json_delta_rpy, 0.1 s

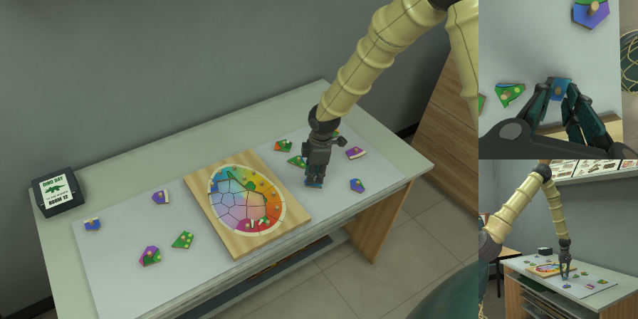R 615 -343 52, 0 0 -100, -69 72 0, 24. Camera 215 369 944, 50 -48 -72, -71 -70 -2

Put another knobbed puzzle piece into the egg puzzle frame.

{"arm": {"position": {"x": -0.1, "y": -0.2, "z": -4.2}, "grip": 0.19}}
